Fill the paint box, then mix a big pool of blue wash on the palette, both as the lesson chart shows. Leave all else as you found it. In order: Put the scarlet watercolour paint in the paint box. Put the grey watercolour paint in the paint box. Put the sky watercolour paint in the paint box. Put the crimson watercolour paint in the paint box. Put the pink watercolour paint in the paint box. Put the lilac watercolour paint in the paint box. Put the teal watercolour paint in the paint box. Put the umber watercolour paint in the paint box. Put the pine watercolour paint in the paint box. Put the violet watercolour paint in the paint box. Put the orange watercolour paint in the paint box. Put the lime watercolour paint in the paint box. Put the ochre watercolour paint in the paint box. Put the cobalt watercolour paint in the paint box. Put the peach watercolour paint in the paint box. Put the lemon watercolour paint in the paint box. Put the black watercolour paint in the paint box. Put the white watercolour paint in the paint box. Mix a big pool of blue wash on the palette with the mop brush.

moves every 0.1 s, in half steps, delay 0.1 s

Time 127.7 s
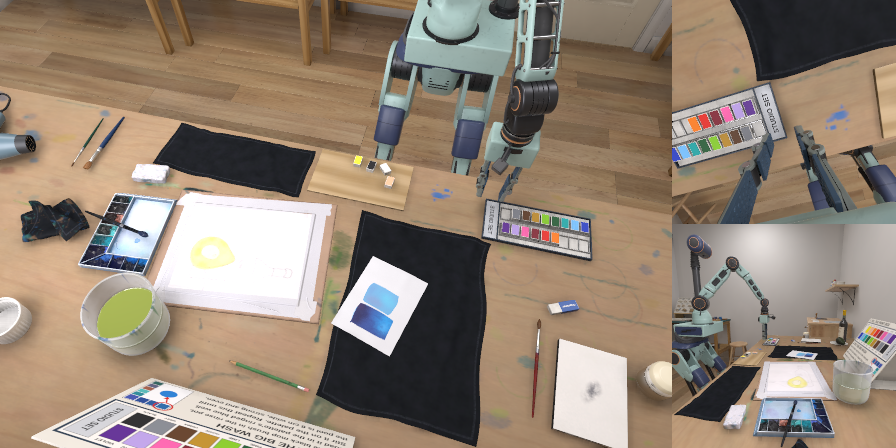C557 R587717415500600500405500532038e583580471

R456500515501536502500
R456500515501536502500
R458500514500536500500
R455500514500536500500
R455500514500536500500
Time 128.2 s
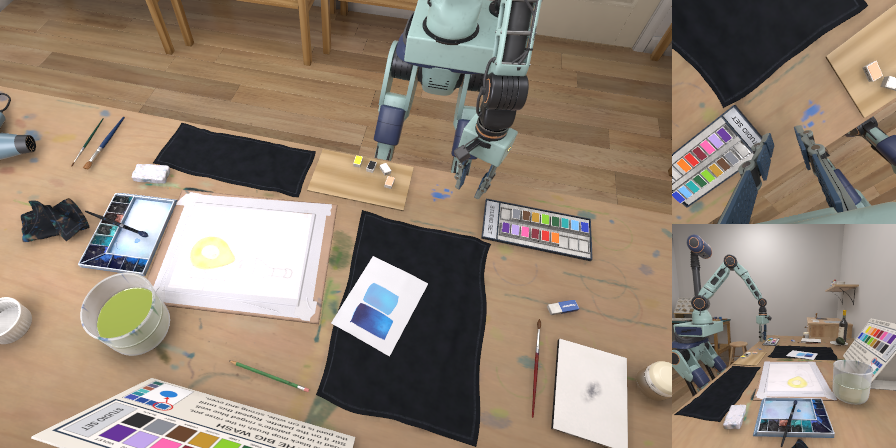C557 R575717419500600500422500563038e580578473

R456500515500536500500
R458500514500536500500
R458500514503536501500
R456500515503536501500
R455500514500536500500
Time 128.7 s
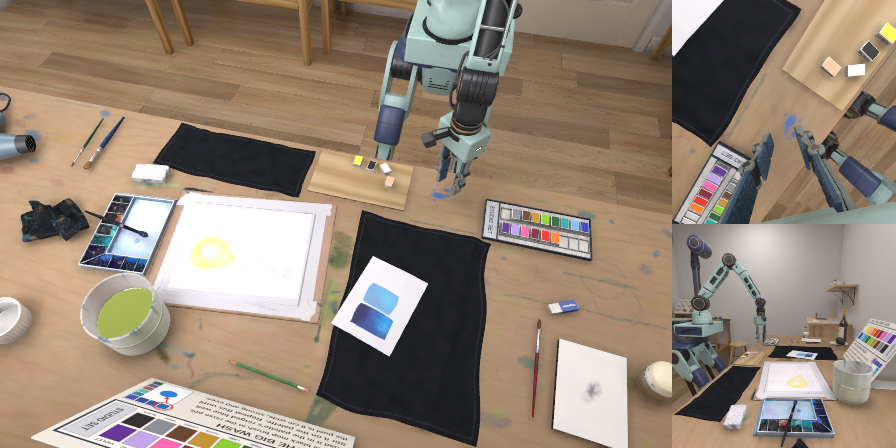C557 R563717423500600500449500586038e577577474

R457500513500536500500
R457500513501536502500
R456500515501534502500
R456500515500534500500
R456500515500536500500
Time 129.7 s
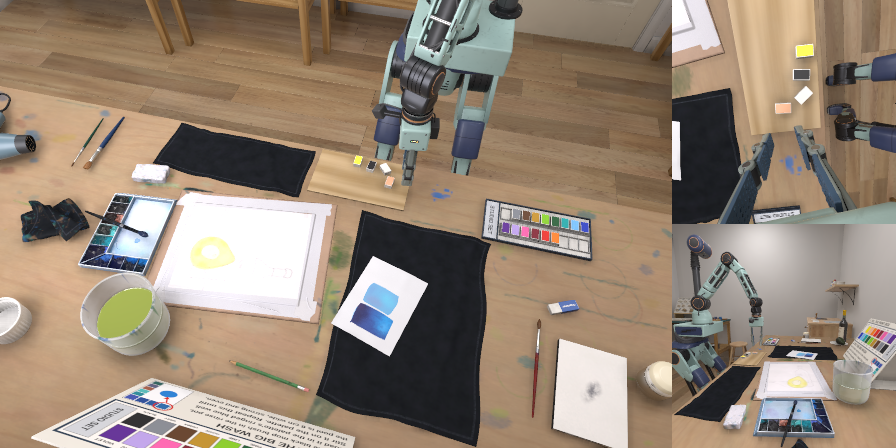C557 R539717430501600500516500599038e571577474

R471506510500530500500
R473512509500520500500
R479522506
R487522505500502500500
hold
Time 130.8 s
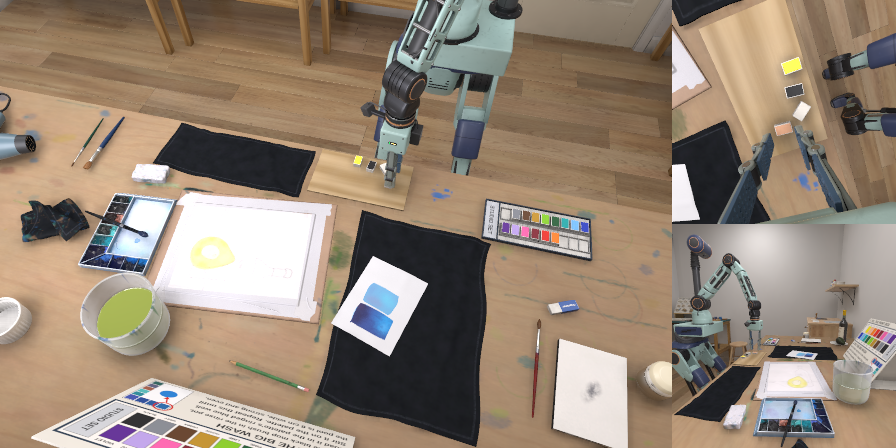C557 R532722433500600500535500594038e567581470

R500520500
R500514500
R500510500
hold
R500502500
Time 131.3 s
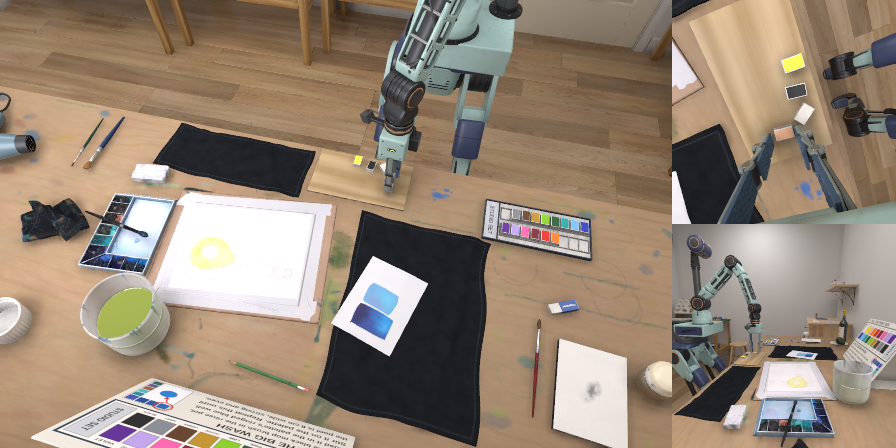C557 R532727432500600500535500594038e565583467

R500500500498500501481
hold
hold
hold
R500498500
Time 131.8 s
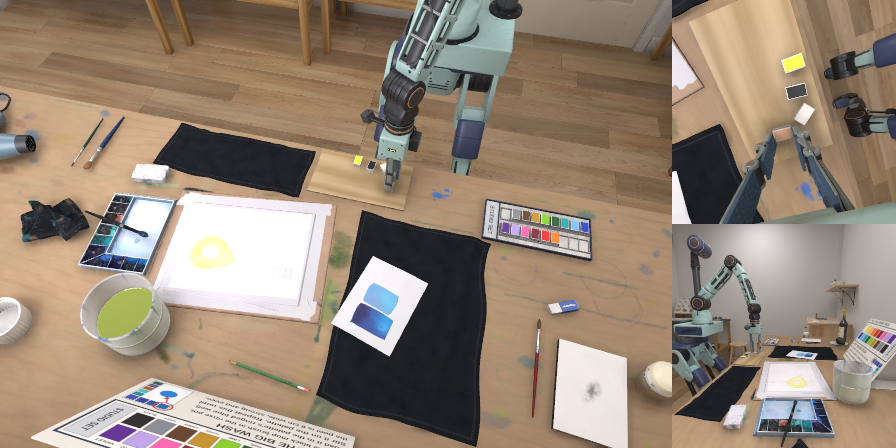C557 R532727432500600500535500594029e565583468

R500486500
R505470497
R526454489
R549450477503498501500
R573468468
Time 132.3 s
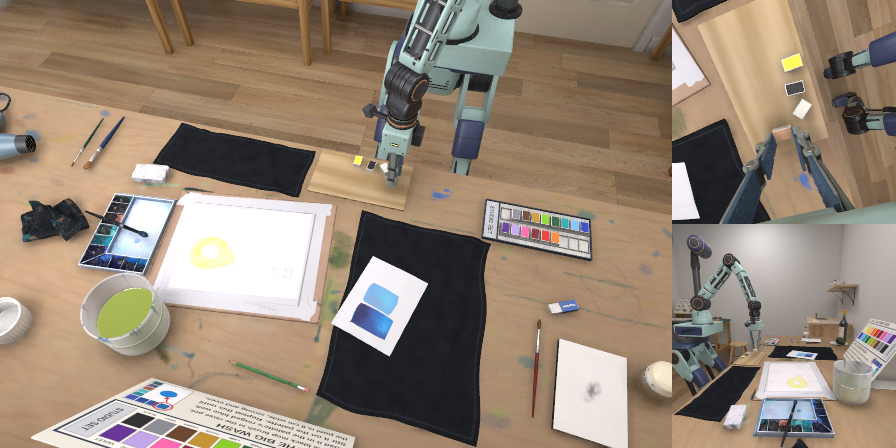C557 R534720431500600499534501594029e569580471

R587490460
R592500456500498500500
R594500455499496498500
R593500458499496498500
R593500458
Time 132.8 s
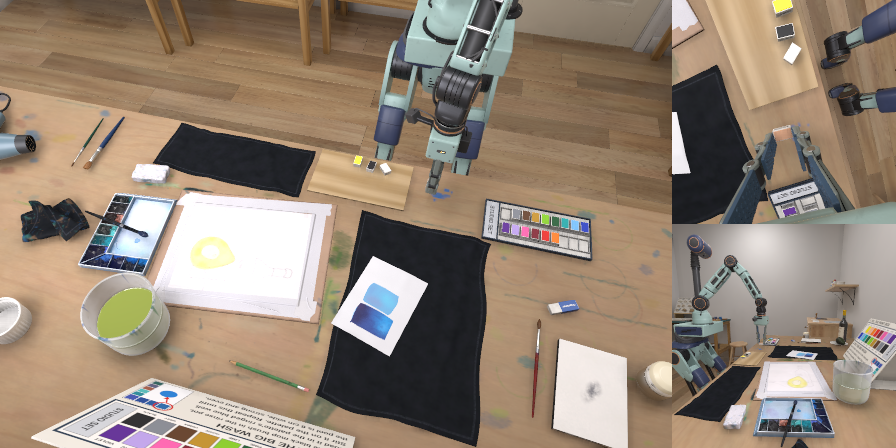C557 R558716421500600500532500595029e583580472

R593500458500498500500
R596502458500496500500
R595500457
R593500458499498498500
R593500458499498498500
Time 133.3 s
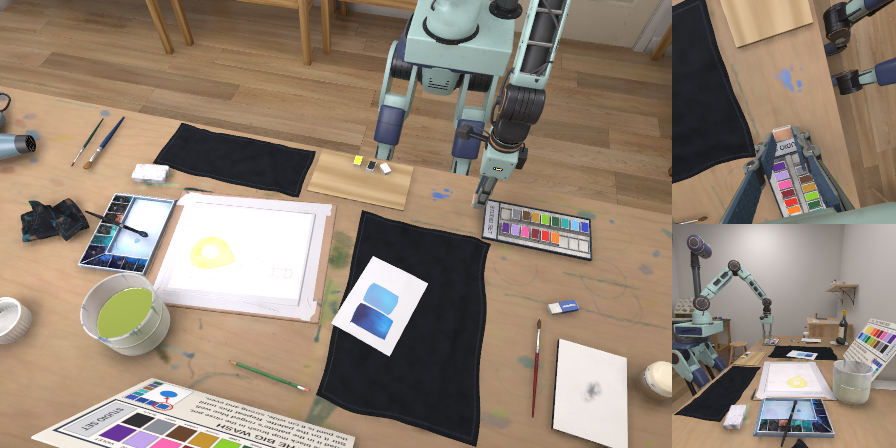C557 R584716409499600501530500595029e597584470

R593500458e550530493
R593500458499496498500
R593502458
R593500458
R593502458498498501500
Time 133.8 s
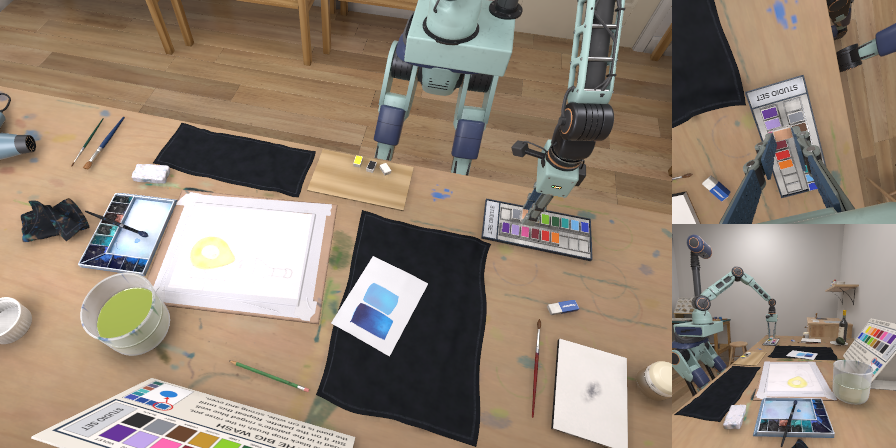C557 R610716397500600501527499596029e610593467

R584512462497496499500
R571524467
R543530478
R518530491
R505520497
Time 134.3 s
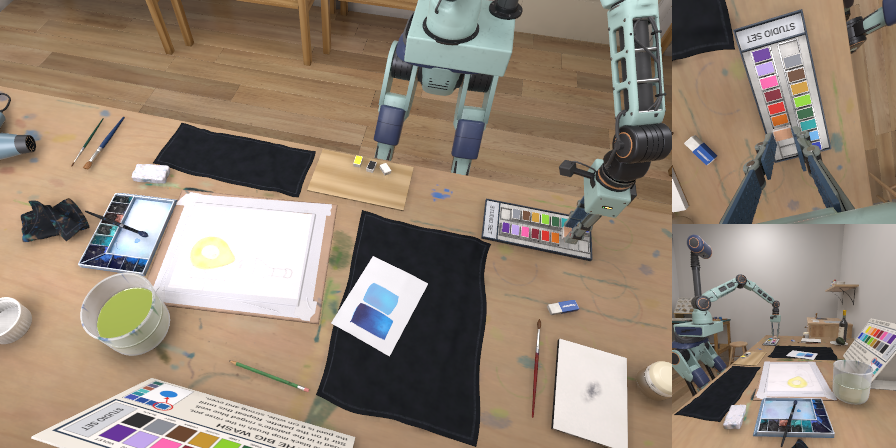C557 R630721388499600500526500597029e619606462

R502506499500500500500
hold
hold
R497504499
R497510499
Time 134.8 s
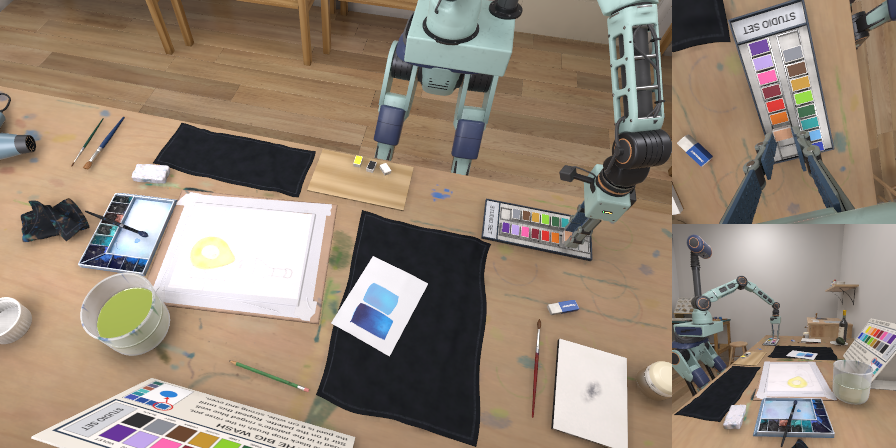C557 R631723388500600500526500597029e619607462

R498512501
R500512500
R500510500
R500508500
R500506500
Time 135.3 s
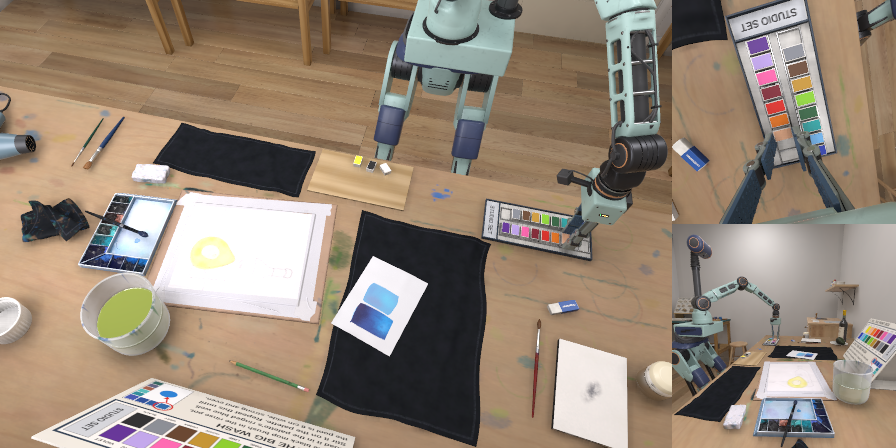C557 R631726388500600500526500597029e619609461

R500504500
hold
hold
R500502500500500500510
R500502500500500500506
hold
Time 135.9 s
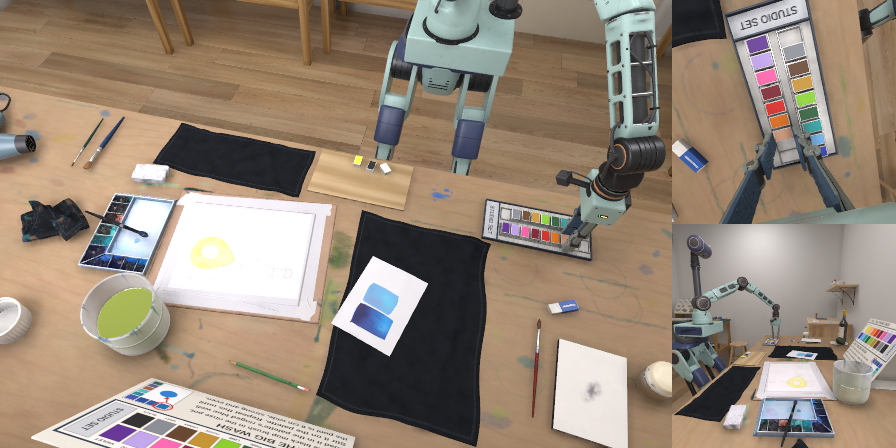C557 R631727388500600500526500597034e619609461

hold
R500492500
R498476501
R486460507
R463448519
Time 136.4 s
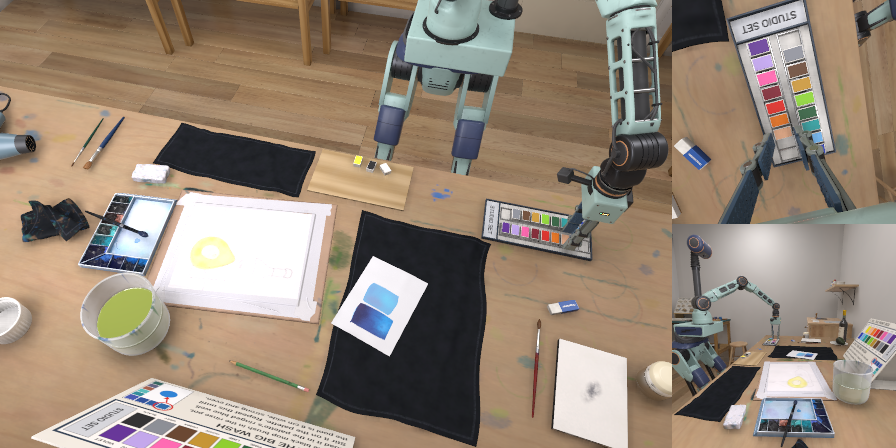C557 R630723388500600500526500597035e619608461

R438458533
R419478543
R410496548
R407500551
R409500550501502502503
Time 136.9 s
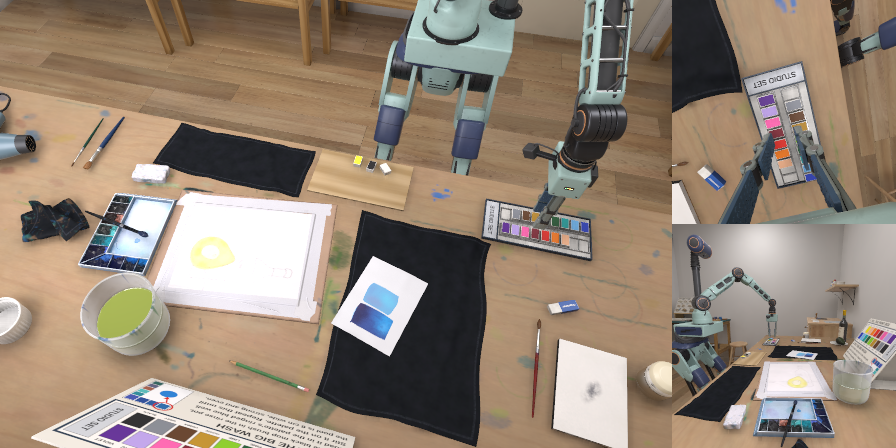C557 R611716398500600499526501597035e611593467

R408500549
R408500549
R408500549
R410500548
R408500549
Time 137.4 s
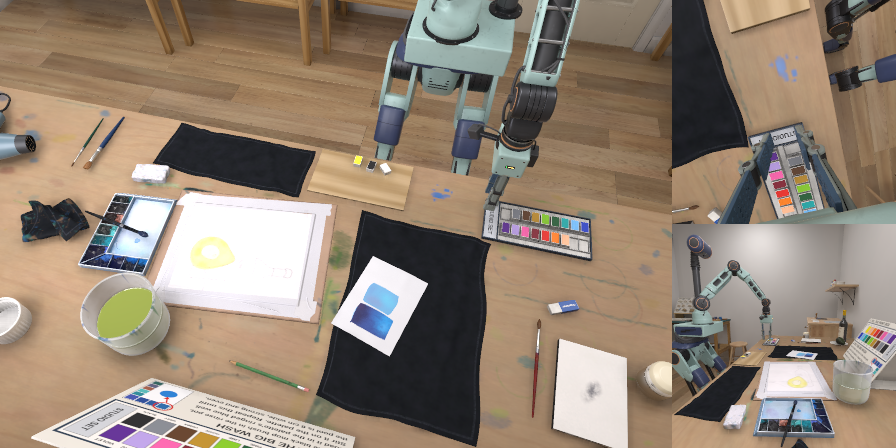C557 R585716412500600499527501596038e598583471

R407500551
R410498548500502500500
R410500548
R406500550
R406500550
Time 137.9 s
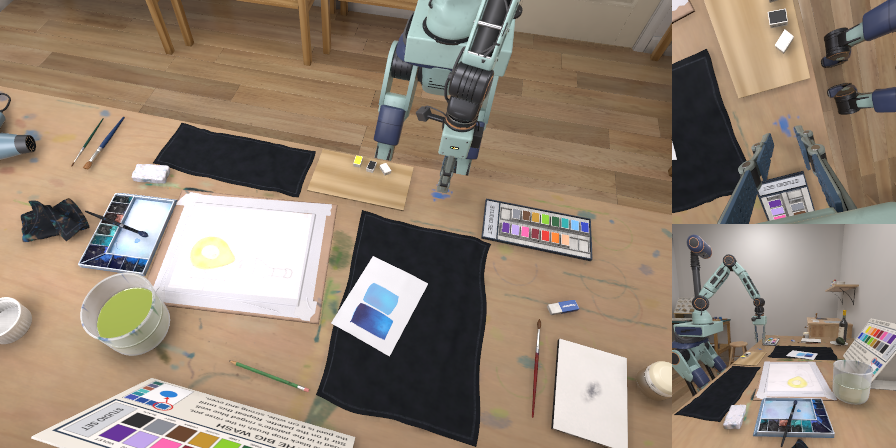C557 R559716426500600499527501596038e584578474

R411500550
R408500549
R406500550
R410500548503502501500
R410500548
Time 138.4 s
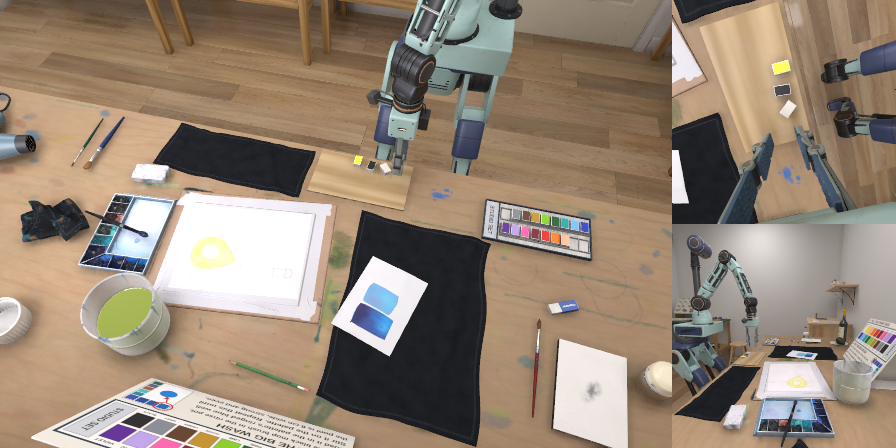C557 R534716439500600499528500596038e570575477

R412504547
R415508545
R435516535
R461524520
R484522508
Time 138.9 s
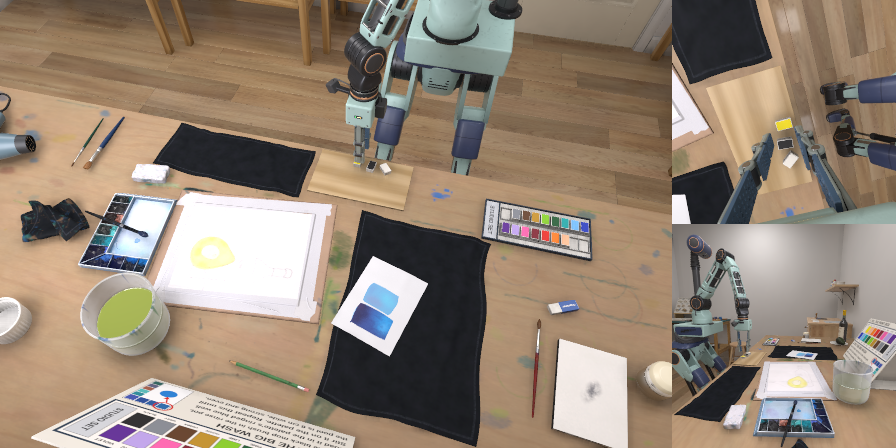C557 R513719450500600500528500596038e556577478

hold
hold
hold
R500500500
R500504500
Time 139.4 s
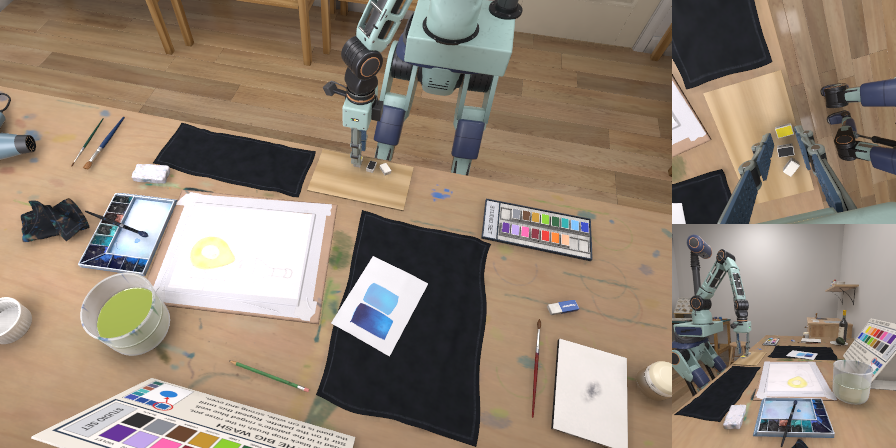C557 R512721451500600501528500596038e554578477

R501514502
R501520502499498498500
R501522502
R500518500498500501500
R502512499
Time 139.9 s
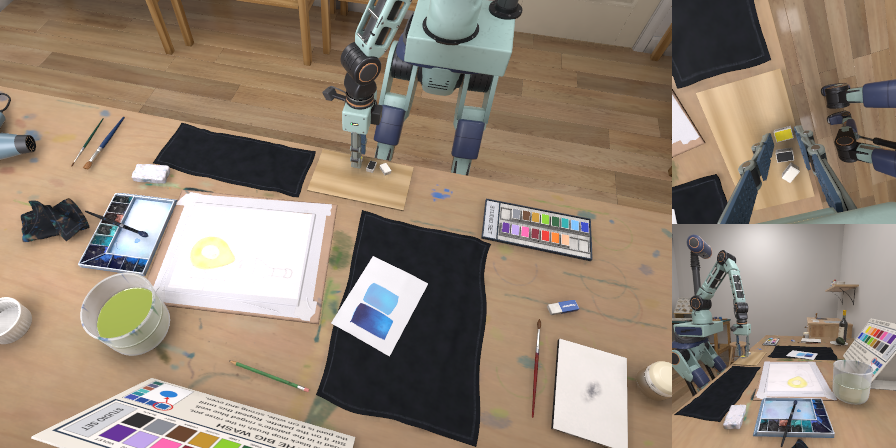C557 R512725451500600500527500596038e551580475

R500506500
hold
R500502500
R500502500500500500481
hold
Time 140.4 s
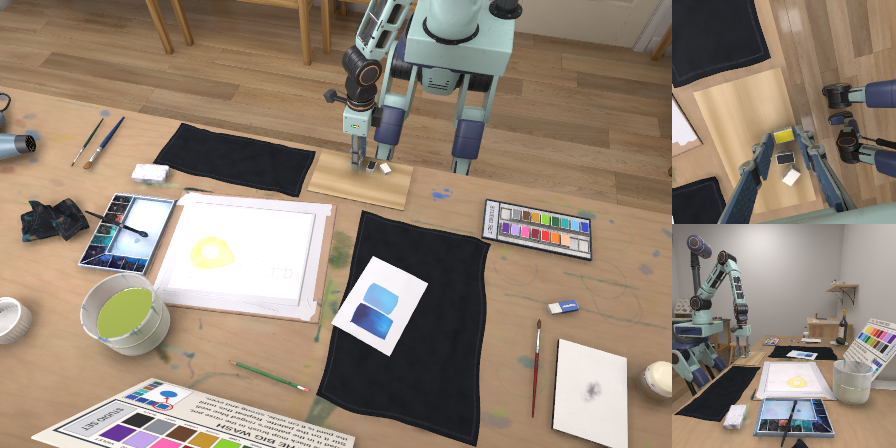C557 R512727451500600500528500596038e550581474

hold
hold
R500496500
R500482500
R505466497
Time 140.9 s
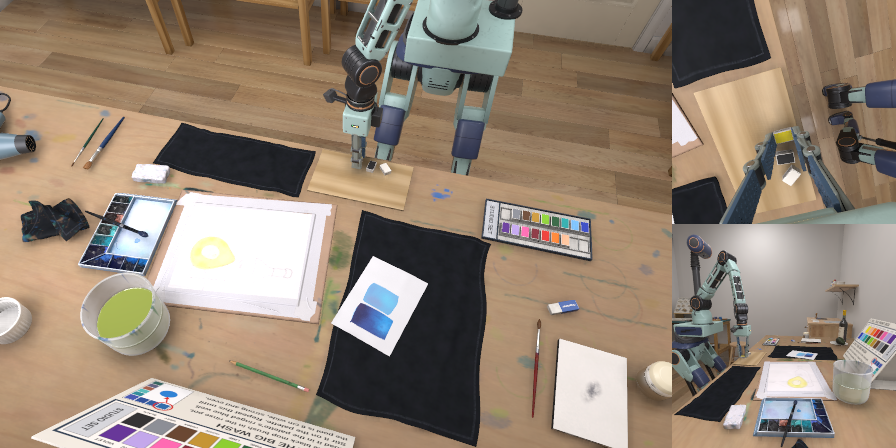C557 R512726451500600500528500596029e550581474

R530454485
R556452469
R578468459
R590492452
R597502449502498499500
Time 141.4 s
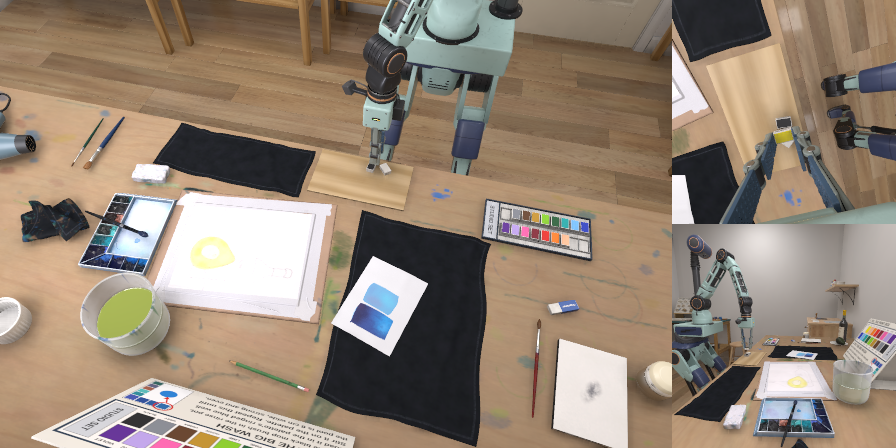C557 R525716444500600500528501596029e562575479

R596500450
R596500450
R596500450
R596500450
R596500450
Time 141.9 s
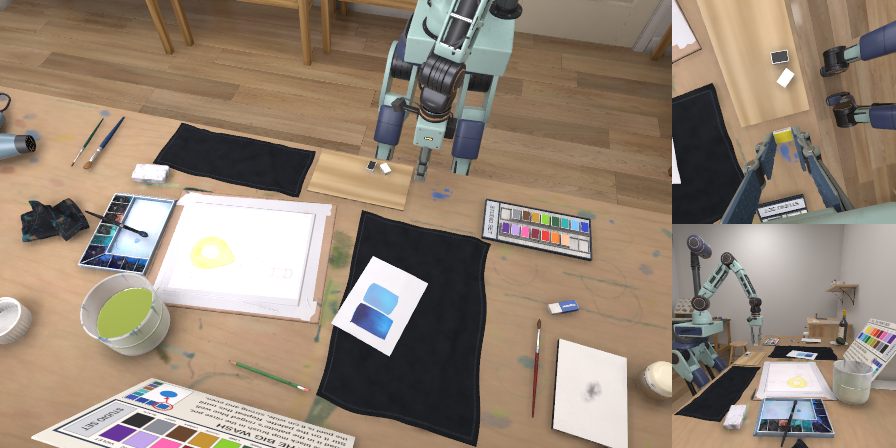C557 R552716430500600500527500596029e578576476

R596500450
R594500450
R596500450
R596500450
R596500450
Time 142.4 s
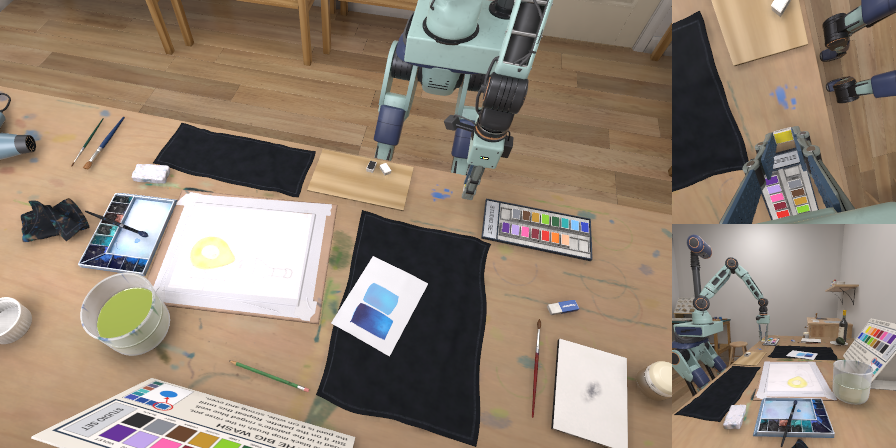C557 R579716416500600500527500596029e592580473

R594500450
R593500449499498498500
R595500448
R596502450
R596502450
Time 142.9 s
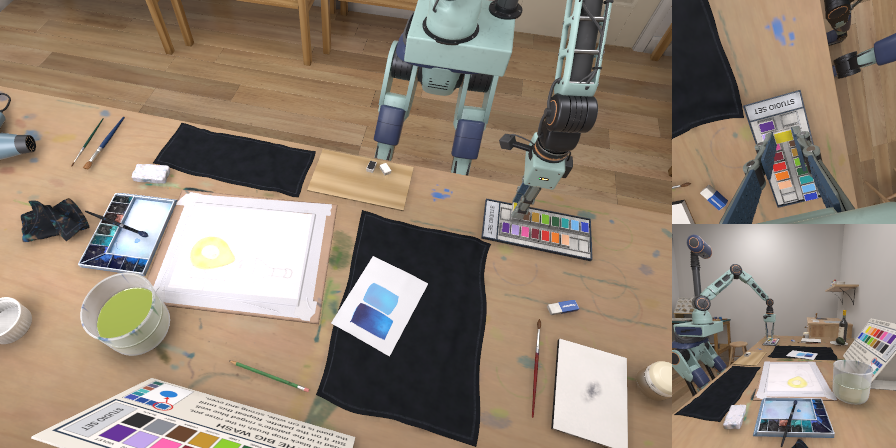C557 R605716402500600500526500597029e605588469

R595500448
R591502450
R587510454
R578520459
R549528473
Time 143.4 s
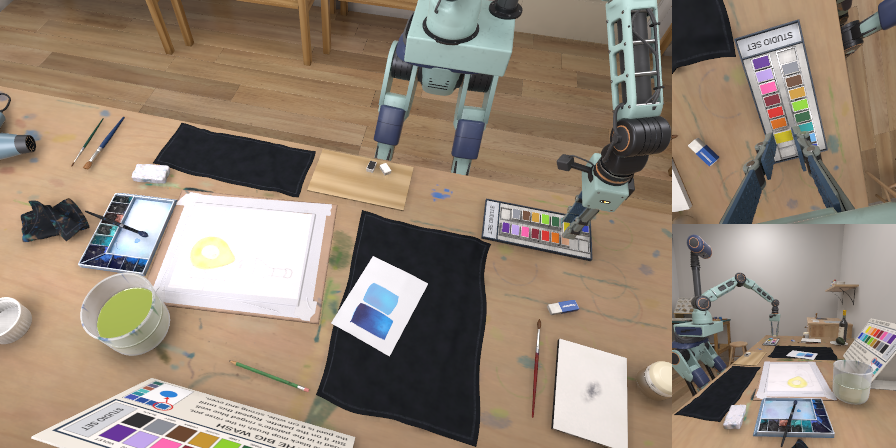C557 R630718389500600501526500597029e617602464

R521532487
R505520497
hold
hold
R499500498
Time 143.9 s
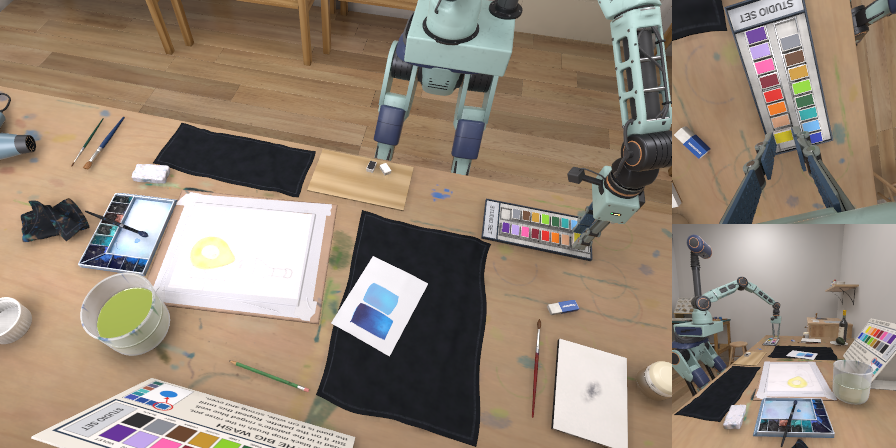C557 R635723386500600500526500597029e620609461

hold
hold
R501504502
R501510502498498501500
R501514502
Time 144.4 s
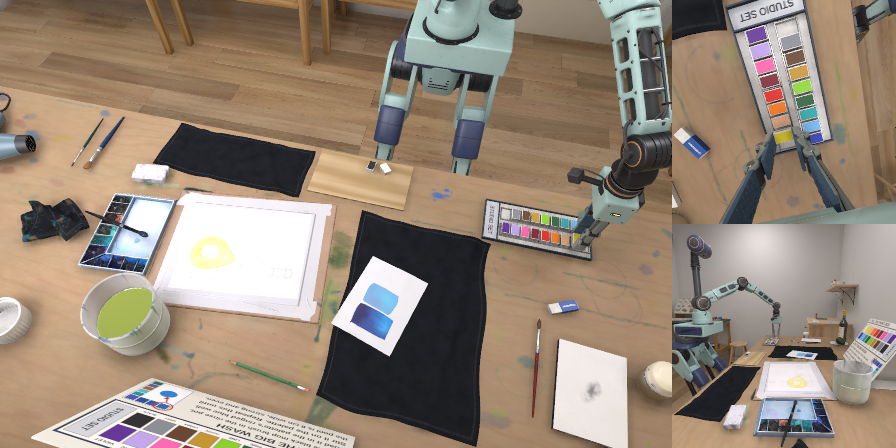C557 R635723386500600500526500597029e620609461

R501514502
R500512500
R500510500
R500506500
R500504500
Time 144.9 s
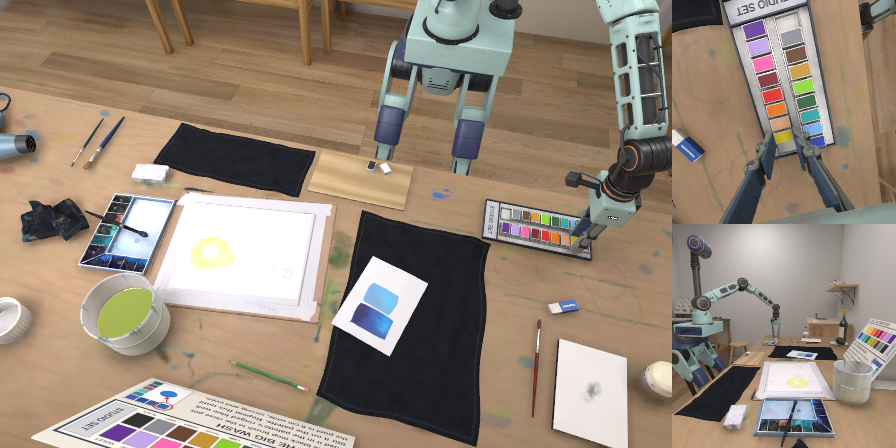C557 R635727386500600499525501597029e620611460

hold
hold
R500502500500500500510
R500502500500500500506
hold
hold
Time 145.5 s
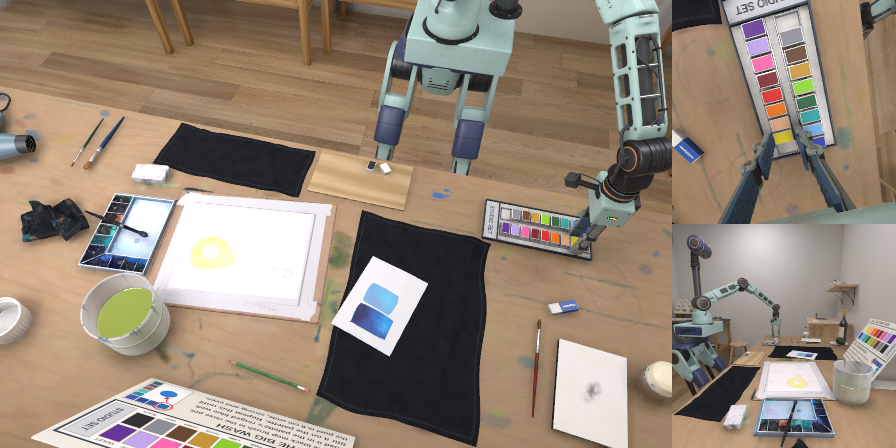C557 R635727386500600499525501597035e620611460

R500490500
R500474500
R484458508
R455450523500502500500
R430458535e477438530
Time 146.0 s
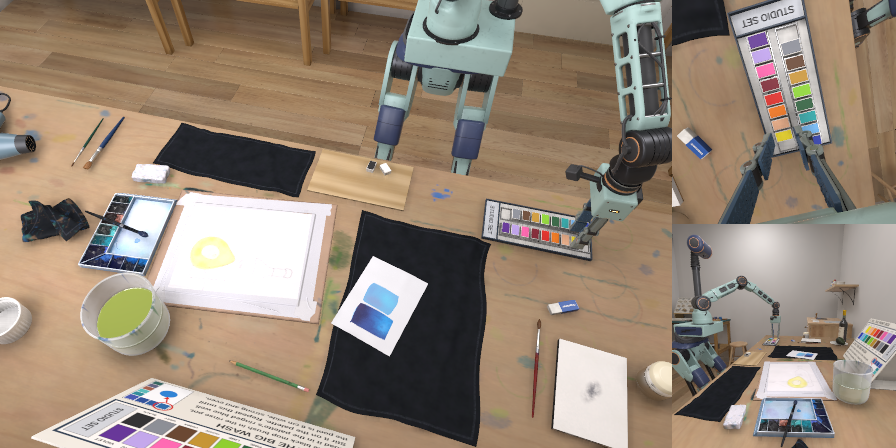C557 R633721388500600499525501597035e619607462

R413480546502504499500
R407496551503504501500
R403500551
R403500551501502502503
R404500550501504502500
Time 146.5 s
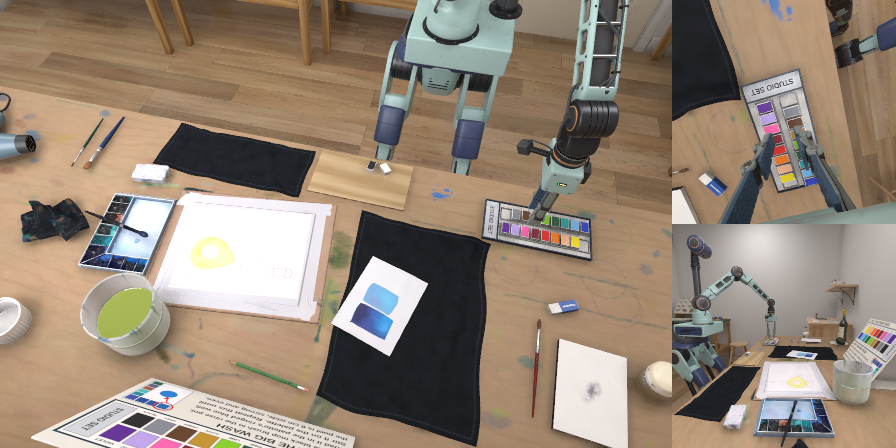C557 R608716401500600499528501596035e610592469

R404500550
R403500551503502501500
R404500550503504501500
R403500551
R404500550500502500500
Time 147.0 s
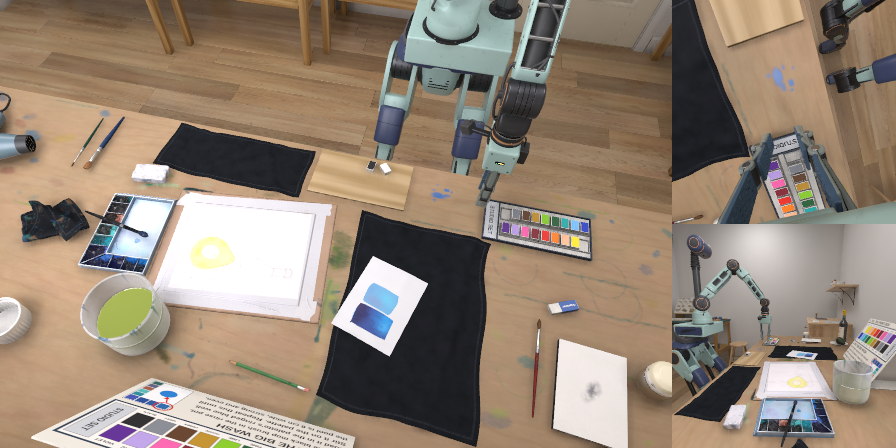C557 R581717415500600499531501595038e597582472

R405500548500504500500
R402500550
R404500550503502501500
R404500550501504502500
R404500550501504502500
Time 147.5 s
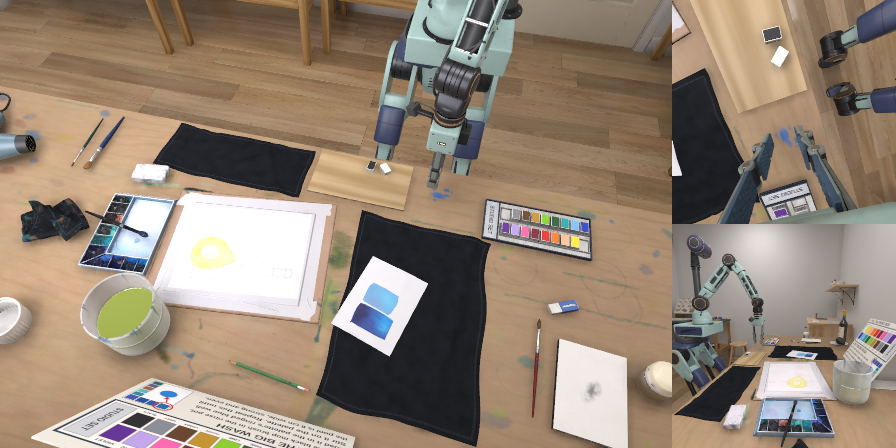C557 R554717429501600499533500594038e582577475

R403500551
R402500550501502502500
R404502550501504502500
R410506548
R429514538500502500500
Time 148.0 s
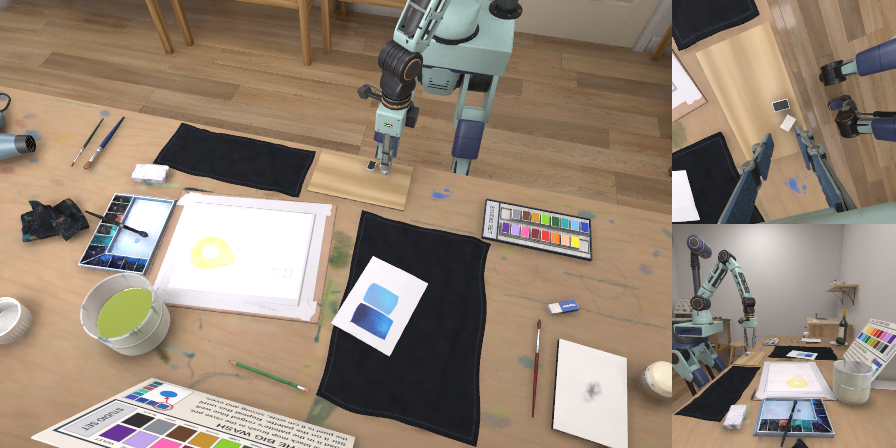C557 R528717443500600500536500593038e567575477

R460524523500502500500
R482522509
hold
R498502501
hold
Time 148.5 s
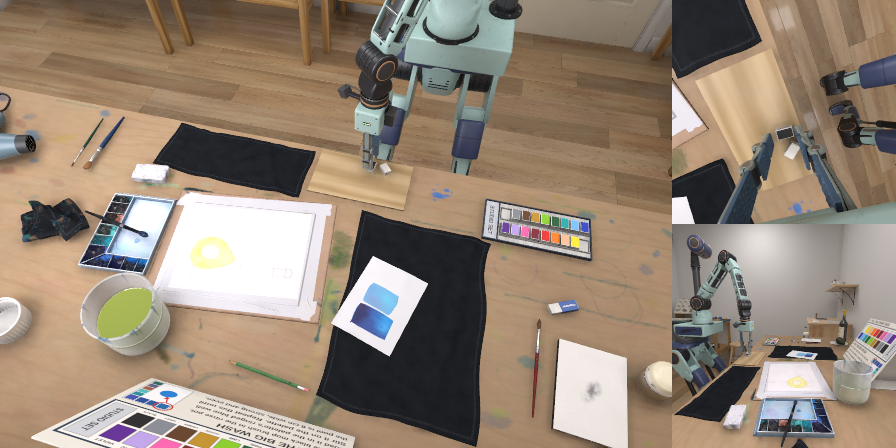C557 R519721447500600500537500593038e559578475

hold
R502508499
R500518500
R500524500
R500522500
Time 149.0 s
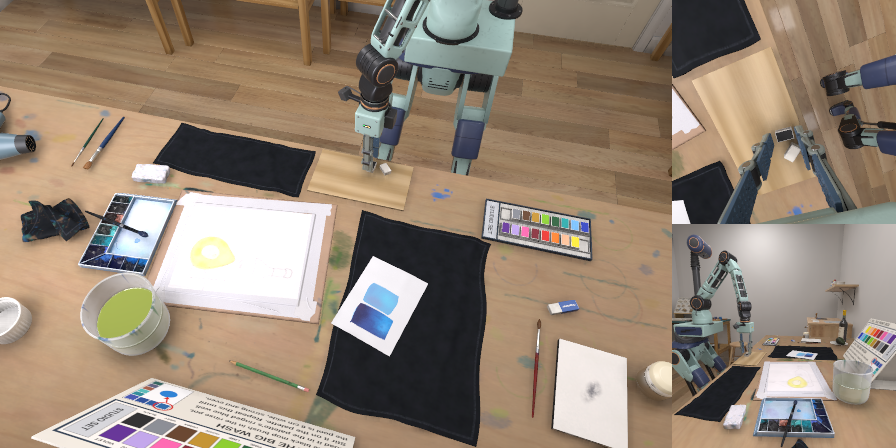C557 R519724447500600500537500593038e558579474

R500516500
R500510500
hold
hold
R500500500500500500481
hold
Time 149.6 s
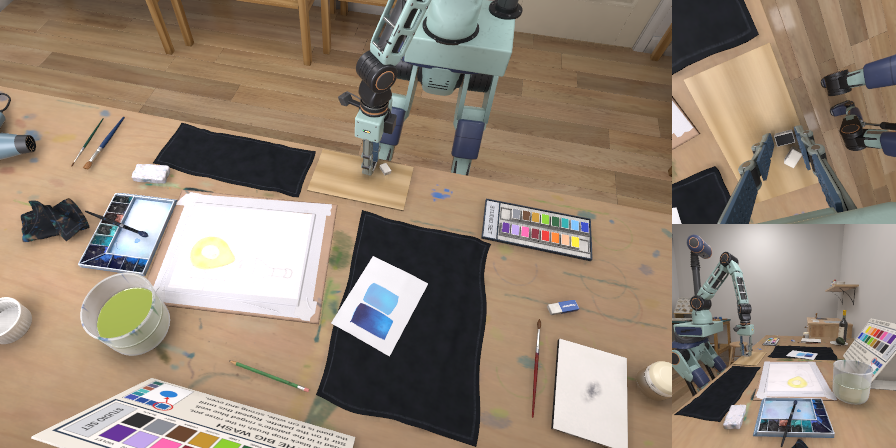C557 R519727447500600500537500593038e556581472

hold
hold
hold
hold
R500498500
R500484500
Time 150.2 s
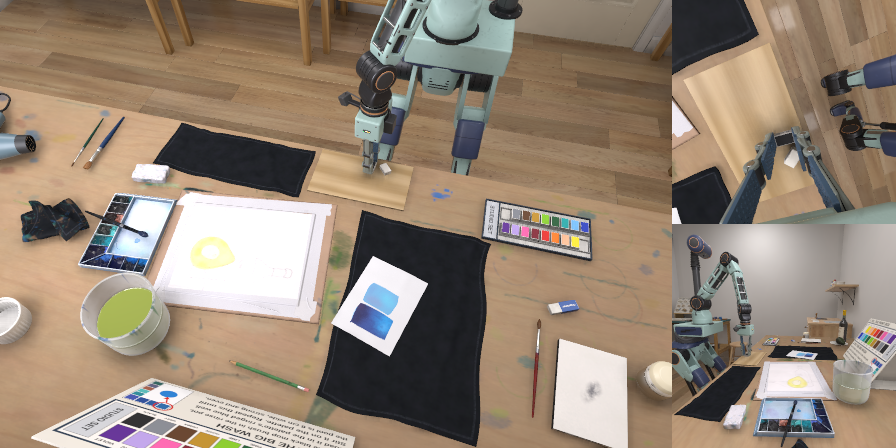C557 R519727447500600500537500593029e556581472

R505468497
R527454486
R552452474502498499500
R576468464503496501500
R590490457501496502500
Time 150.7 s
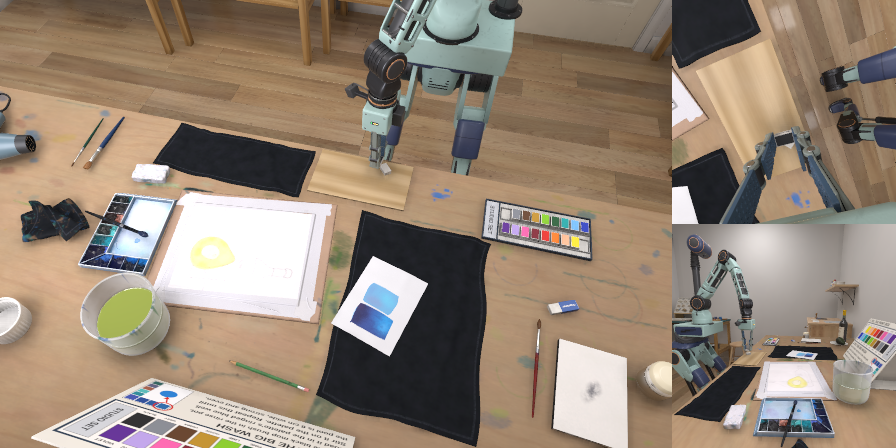C557 R525718444500600500536500593029e564576477

R596500454500496500500
R595500452499496498500
R593500453499496498500
R596502454499496498500
R594500455499496498500
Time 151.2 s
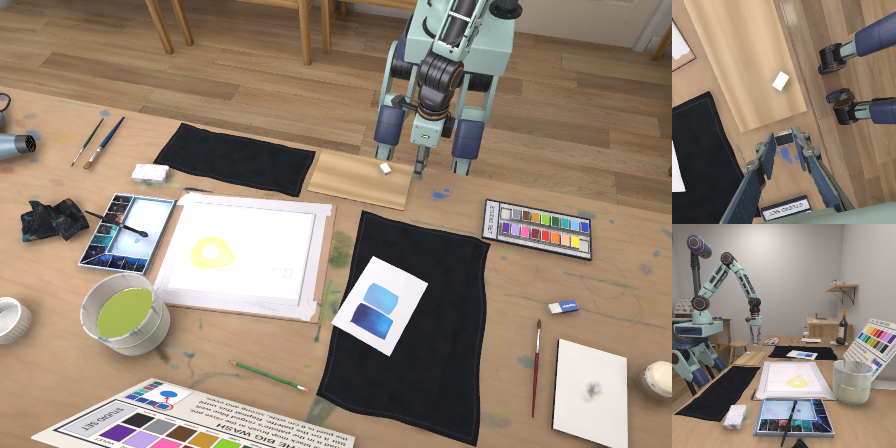C557 R551716431499600500533500594029e580576476

R594500455500496500500
R593500453500496500500
R595500452499496498500
R593500453499496498500
R592502456499496498500
